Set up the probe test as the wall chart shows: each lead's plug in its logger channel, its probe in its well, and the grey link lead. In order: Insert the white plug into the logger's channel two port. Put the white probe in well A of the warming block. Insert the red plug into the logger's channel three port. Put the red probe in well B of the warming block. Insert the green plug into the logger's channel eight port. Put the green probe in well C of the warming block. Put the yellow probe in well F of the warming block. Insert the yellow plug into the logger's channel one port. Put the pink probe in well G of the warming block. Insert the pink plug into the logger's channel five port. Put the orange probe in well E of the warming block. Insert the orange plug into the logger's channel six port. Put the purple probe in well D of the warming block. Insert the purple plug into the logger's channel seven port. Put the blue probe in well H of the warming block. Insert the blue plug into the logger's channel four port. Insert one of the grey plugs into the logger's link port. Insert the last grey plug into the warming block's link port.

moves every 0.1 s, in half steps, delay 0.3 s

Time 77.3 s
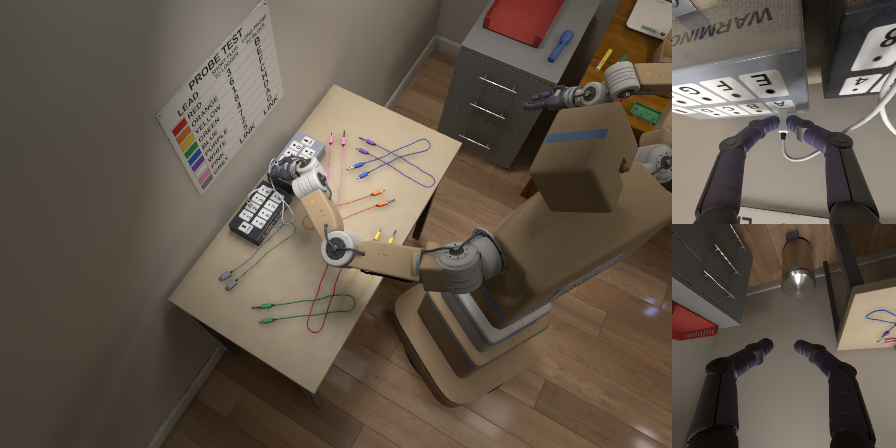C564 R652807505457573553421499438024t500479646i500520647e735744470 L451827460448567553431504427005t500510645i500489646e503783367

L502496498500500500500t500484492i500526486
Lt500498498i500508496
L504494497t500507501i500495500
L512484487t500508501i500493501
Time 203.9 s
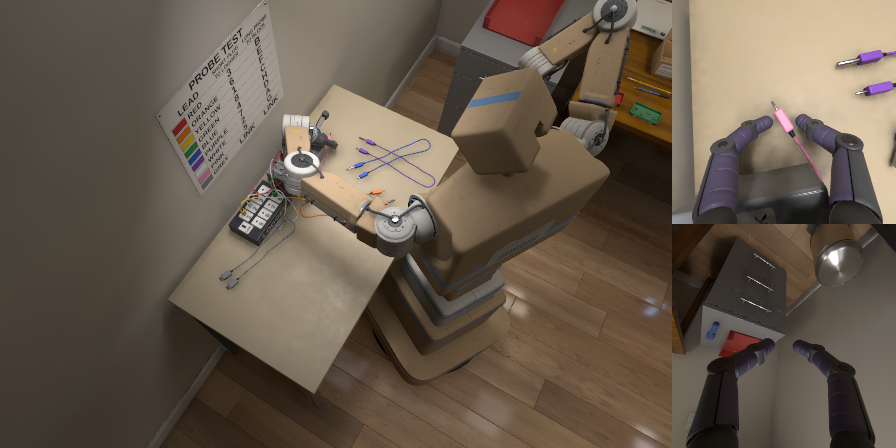C564 R634809524499580560400500497020t500481646i500518646e668712491 L490844497537582544577500436026t500522646i500479647e476766413

hold
Li500505500
Lt500495500i500505500
Lt500495500i500505500
Lt500495500i500505500
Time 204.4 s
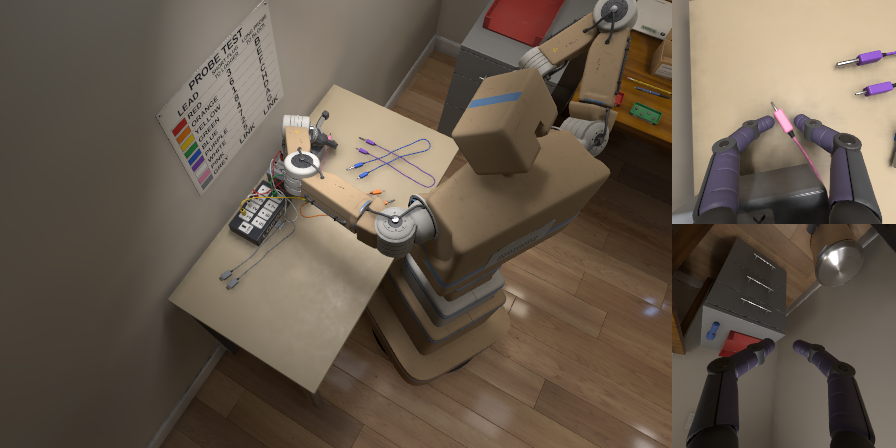C564 R634809524499580560400500497020t500481646i500518646e668712491 L490844497537582544577500436020t500519646i500482647e476766414

L498502498t500499500i500501500
Lt500490496i500514494
Lt500481491i500526486
Lt500475486i500534479
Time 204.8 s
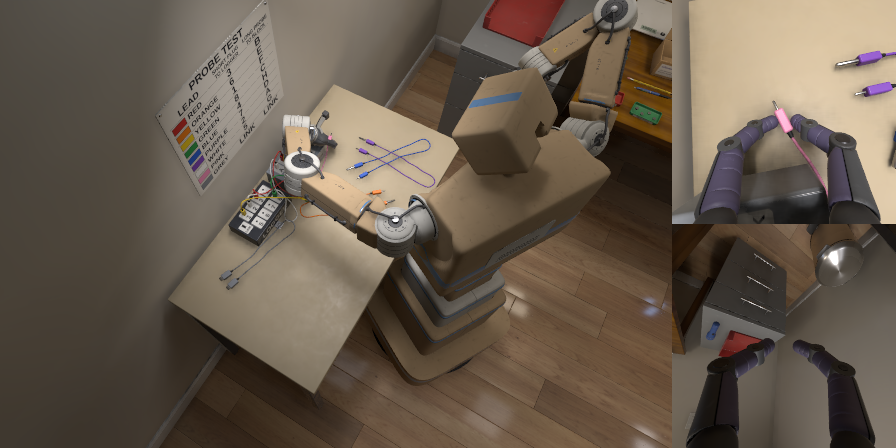C564 R634809524499580560400500497020t500481646i500518646e668712491 L490844497537582544577500436013t500515646i500486647e476766414

Li500531480
Lt500477488i500532481
hold
hold
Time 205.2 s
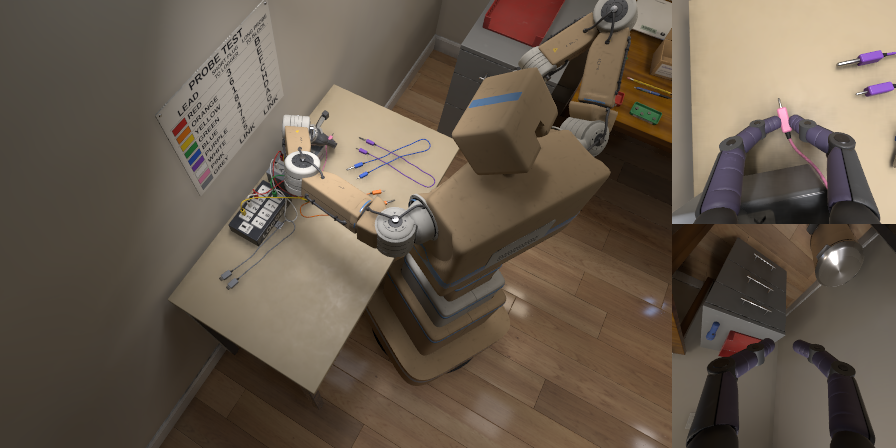C564 R634809524499580560400500497020t500481646i500518646e668712491 L490845497537582544577500436006t500513645i500490645e477766414

hold
hold
L502480496
L505462493
